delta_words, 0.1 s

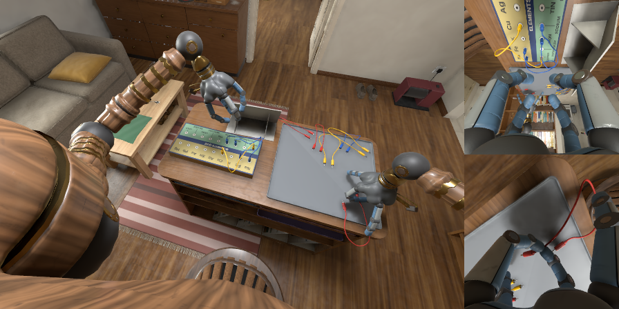R 515 773 286, 0 100 0, -100 0 6, 0, tips 0 -6 163, 126 0 172, 0 8 163, -129 0 171. L 6 560 570, 49 86 -16, -37 37 86, 51, tips 0 35 179, 35 0 179, 0 -35 179, -35 0 179. Base. Camera 811, 0 83 55, 100 0 0

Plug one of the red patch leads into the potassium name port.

R right 9 up 4 away 41 cw 2 open 1t500504496i492500504m500491494r500500500 L right 0i500500500m500500500r500500500 B500500500
